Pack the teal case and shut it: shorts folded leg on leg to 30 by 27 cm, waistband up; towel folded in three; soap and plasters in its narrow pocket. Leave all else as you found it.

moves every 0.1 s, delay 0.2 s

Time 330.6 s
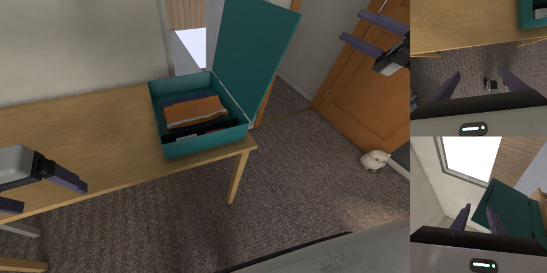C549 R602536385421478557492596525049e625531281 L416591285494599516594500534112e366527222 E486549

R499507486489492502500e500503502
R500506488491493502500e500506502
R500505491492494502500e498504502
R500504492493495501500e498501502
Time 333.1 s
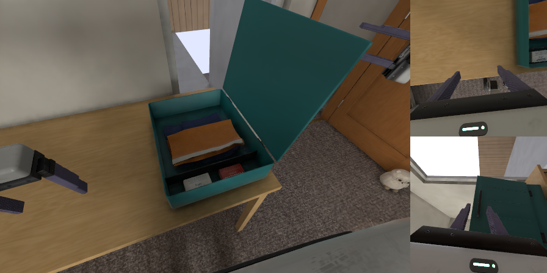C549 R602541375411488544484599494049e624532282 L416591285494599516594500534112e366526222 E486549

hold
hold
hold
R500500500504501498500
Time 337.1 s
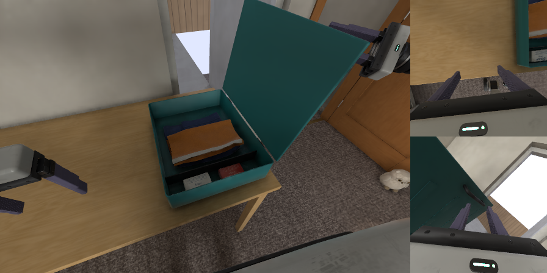C549 R584540380411488545542438566049e627535278 L416591285494599516594500534112e366527222 E486549

R492500502516502492500
R493500501516502492500e499497501 Le500501500
R493500502516502492500
R492499502516502492500
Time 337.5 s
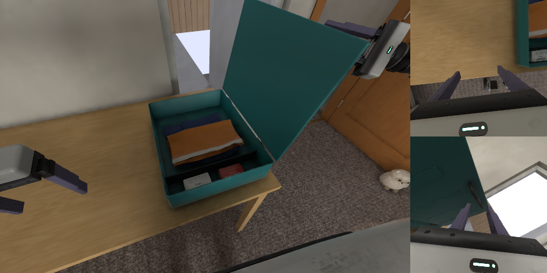C549 R581540381411488544534419547049e627535278 L416591285494599516594500534112e366527222 E486549

R492500502516502492500
R492500502516503492500
R492500502516503492500
R494500501513502494500
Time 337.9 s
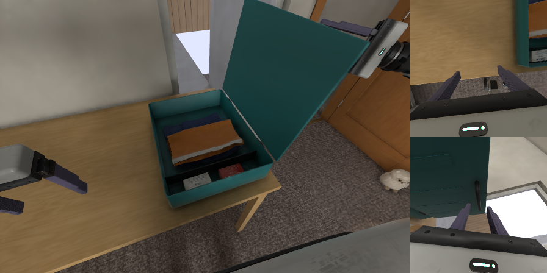C549 R577540382411488544524406524049e626535279 L416591285494599516594500534112e366527222 E486549

R496500501509501496500
R498500501504500498500
R499500500501500499500
hold
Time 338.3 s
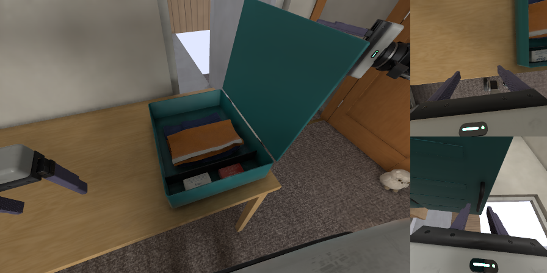C549 R575540382411488545517402506049e627535279 L416591285494599516594500534112e366527222 E486549

hold
hold
hold
R494499503
R487497506
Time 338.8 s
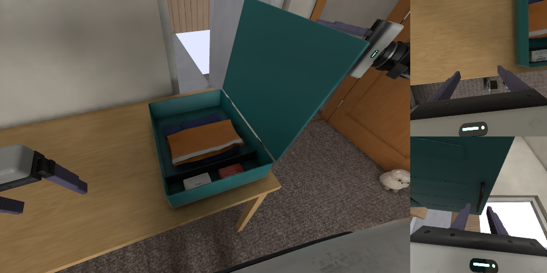C549 R575540382411488544516401506049e627535279 L416591285494599516594500534112e366527222 E486549

R481496509
R478496511
R477496512
R478496511
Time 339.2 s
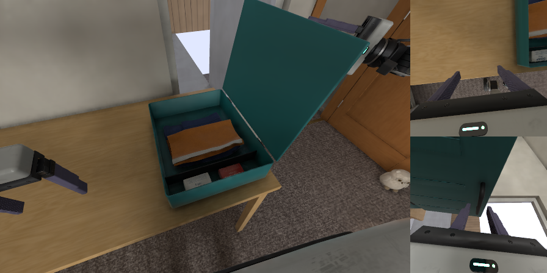C549 R568539385411488544516401506049e625535281 L416591285494599516594500534112e366527222 E486549

R482496508
R489497505
R495499502
hold
